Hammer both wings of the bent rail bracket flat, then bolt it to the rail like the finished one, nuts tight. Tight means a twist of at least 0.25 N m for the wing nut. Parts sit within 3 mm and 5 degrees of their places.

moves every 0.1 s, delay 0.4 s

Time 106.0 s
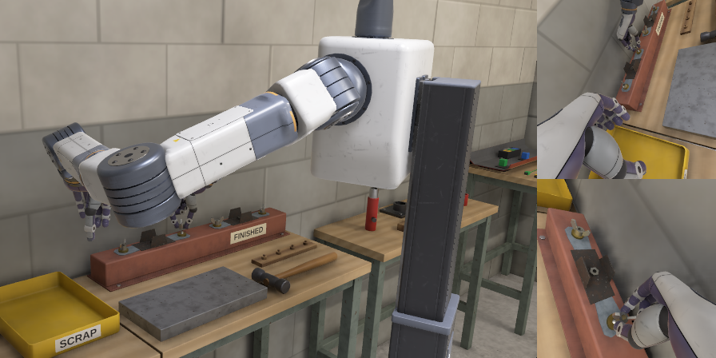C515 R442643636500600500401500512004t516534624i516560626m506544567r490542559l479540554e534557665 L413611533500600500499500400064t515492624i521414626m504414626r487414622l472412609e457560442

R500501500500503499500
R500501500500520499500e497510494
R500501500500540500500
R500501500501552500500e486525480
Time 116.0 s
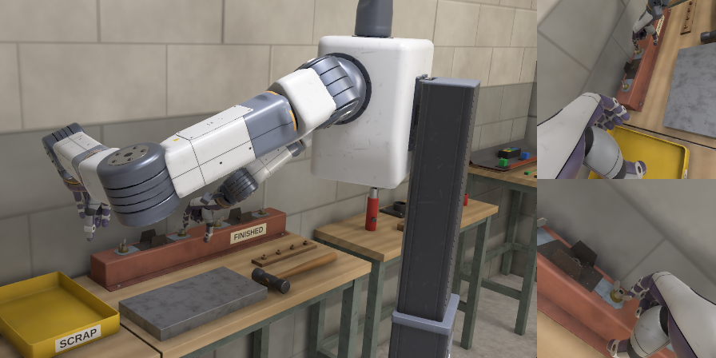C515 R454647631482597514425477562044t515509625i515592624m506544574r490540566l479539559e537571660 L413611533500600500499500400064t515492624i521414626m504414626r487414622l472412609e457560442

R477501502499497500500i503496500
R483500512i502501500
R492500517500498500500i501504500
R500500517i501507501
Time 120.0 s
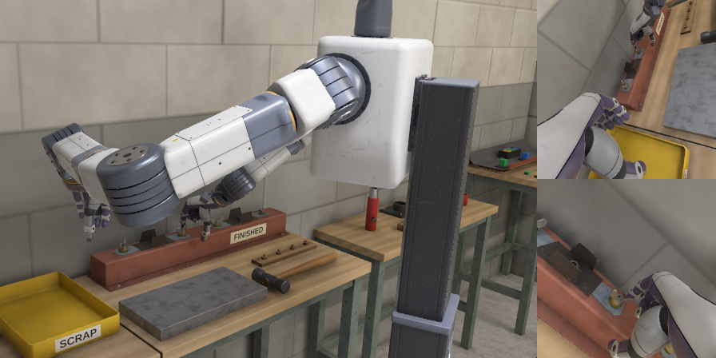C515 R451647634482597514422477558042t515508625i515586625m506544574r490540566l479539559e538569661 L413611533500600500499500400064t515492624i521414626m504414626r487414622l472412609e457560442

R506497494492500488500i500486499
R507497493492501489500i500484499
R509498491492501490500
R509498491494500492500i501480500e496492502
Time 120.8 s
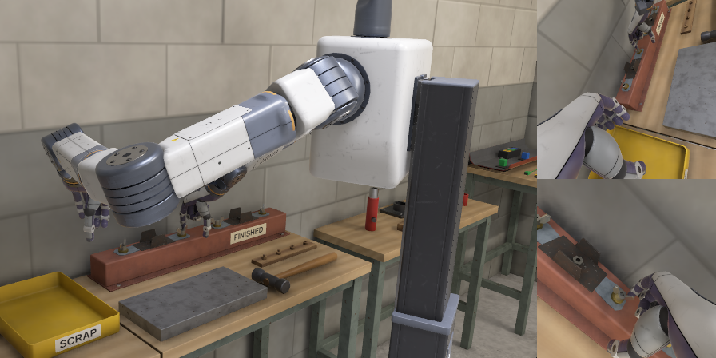C515 R453646633501600499420501560045t515508625i514593624m506544574r490540566l479539559e535564663 L413611533500600500499500400064t515492624i521414626m504414626r487414622l472412609e457560442

Ri503468498
Ri503467498
R509502491498499498500i503466497
R511501488i503465497
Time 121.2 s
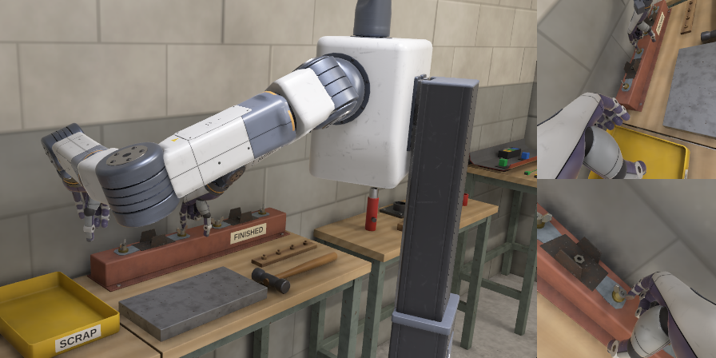C515 R453645632502600499420502560046t515508625i514594624m506544574r490540566l479539559e535563663 L413611533500600500499500400064t515492624i521414626m504414626r487414622l472412609e457560442

R513502484i503464496
R513502482i504463496
R512502482i505461495
hold
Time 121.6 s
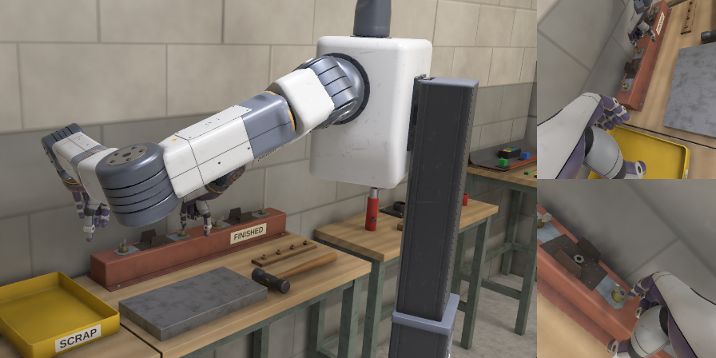C515 R453645632502600498420503560045t515508625i514592625m506544574r490540566l479539559e535563663 L413611534500600500499500400064t515492624i521414626m504414626r487414622l472412609e457560442

R511502484
hold
R510502484498498498500
hold
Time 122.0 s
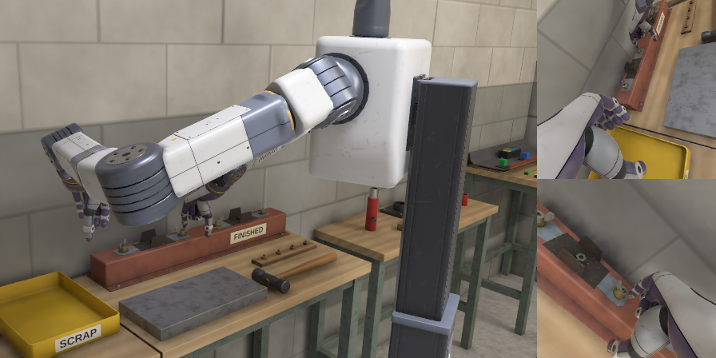C515 R454645631502600499420503560046t515508625i513595624m506544574r490540566l479539559e535564663 L413611534500600500499500400064t515492624i521414626m504414626r487414622l472412609e457560442

hold
hold
hold
hold
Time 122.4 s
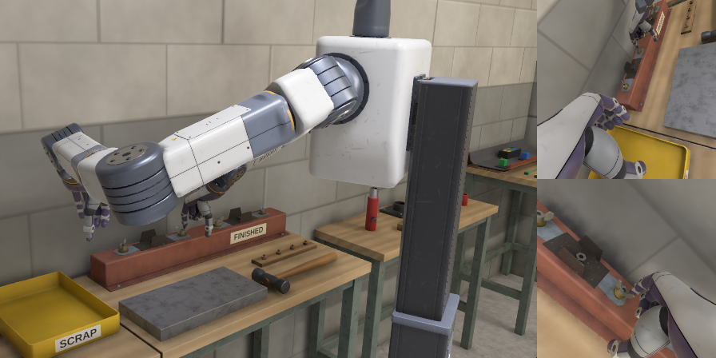C515 R454645631503600499421503561046t515508625i513596624m506544574r490540566l479539559e535564663 L413611534500600500499500400064t515492624i521414626m504414626r487414622l472412609e457560442

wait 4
Ri506458496
hold
R509502487499498501500t500501500i503480502
R504501492502497505500t501507500i501483502m500500498r500500499l500500499
R499501499506497509500t501513499i501479501m500500497r500500497l500500497
R493500507509498513500t501520498i502471500m500500497l501500497
R491493511509499514500t500491500i501494500m500500502r500500502l500500501
R493477509507499511500r500500502l500500502e505494505
R499461503504500506500i500508500r500500502e505484510
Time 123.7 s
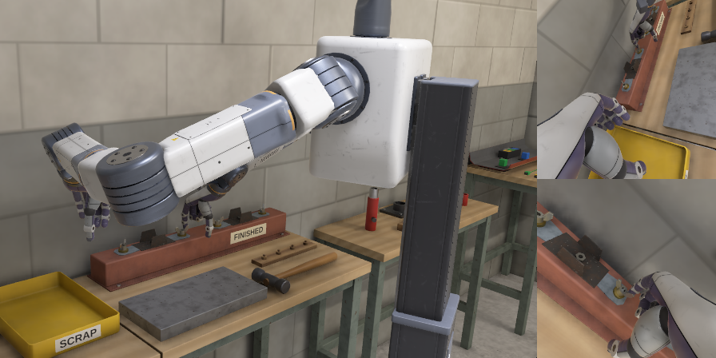C515 R454646631500600500420499561045t515510625i514597624m506544574r490540566l479539559e536564663 L413611534500600500499500400064t515492624i521414626m504414626r487414622l472412609e457560442

R509453494502500503500r500500501l500500501e507480512
R521455484e510484511
R532465476e511490509
R539473471e510496506
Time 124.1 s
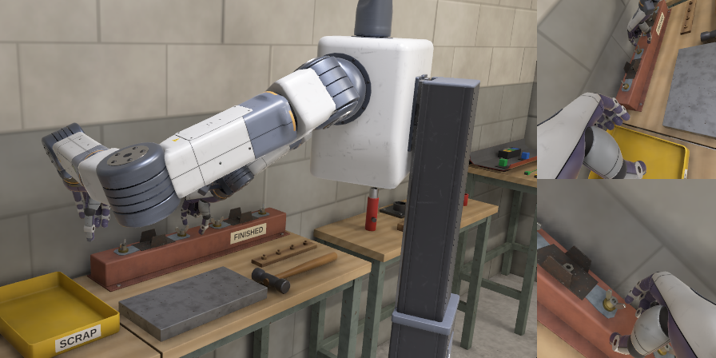C515 R451642636484598512421480558037t515512625i515584625m506543574r490540565l479539558e538566663 L413611533500600500499500400064t515492624i521414626m504414626r487414622l472412609e457560442

R542476469e508499504
R539478471e505501502
R532483476e501502500
R522489484
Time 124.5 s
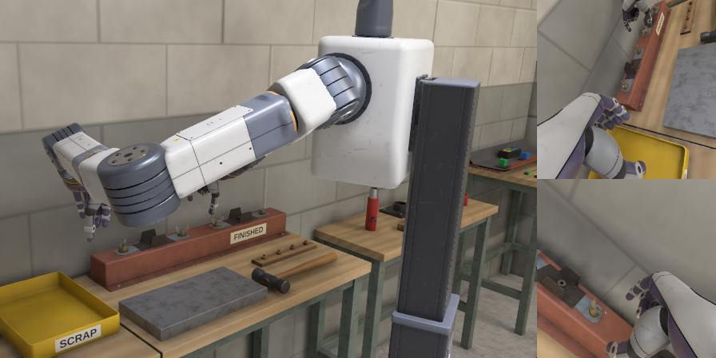C515 R458625630481597514422477558046t515505625i515588626m506544574r490540566l478539559e542559667 L413611533500600500499500400064t515492624i521414626m504414626r487414622l472412609e457560442

R511495492
hold
hold
hold
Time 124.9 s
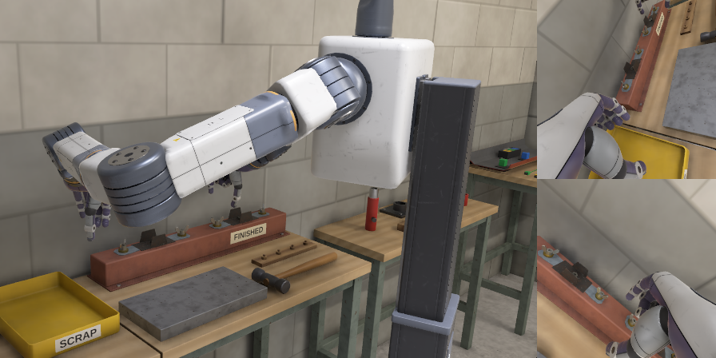C515 R473616619481597514422476558046t515505625i515588626m506544574r490540566l478539559e544559668 L413611533500600500499500400064t515492624i521414626m504414626r487414622l472412609e457560442

R500500499
hold
hold
hold
hold
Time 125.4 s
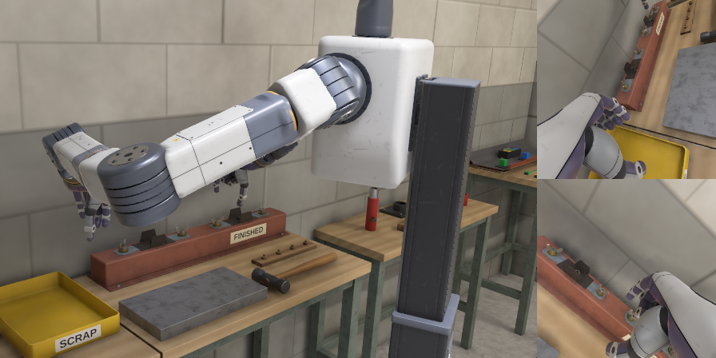C515 R476614616481597514422477558046t515505625i515588626m506544574r490540566l478539559e544560668 L413611533500600500499500400064t515492624i521414626m504414626r487414622l472412609e457560442

hold
hold
hold
hold
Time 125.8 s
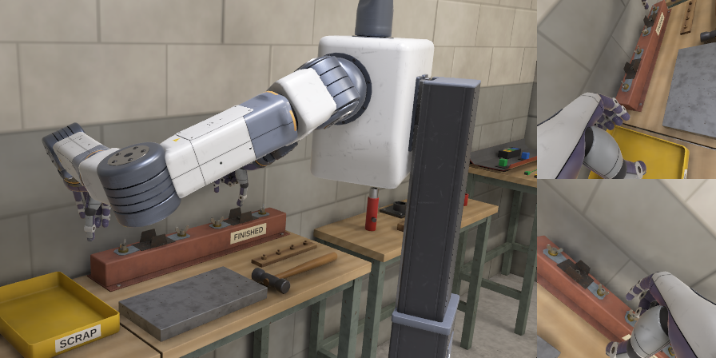C515 R476614616482597514422477558046t515505625i515588626m506544574r490540566l478539559e544560668 L413611533500600500499500400064t515492624i521414626m504414626r487414622l472412609e457560442

hold
hold
hold
hold
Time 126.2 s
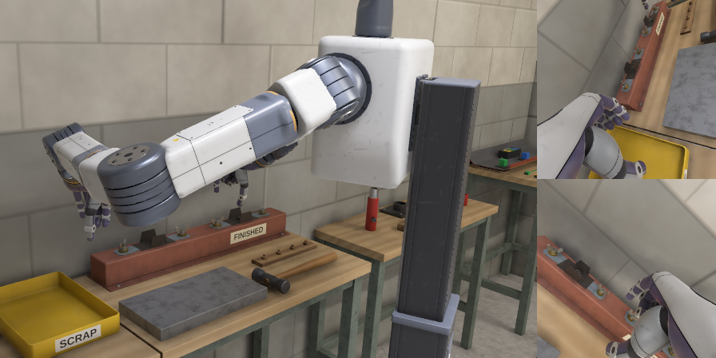C515 R476614616482597514422477558046t515505625i515588626m506544574r490540566l478539559e544560668 L413611533500600500499500400064t515492624i521414626m504414626r487414622l472412609e457560442

done
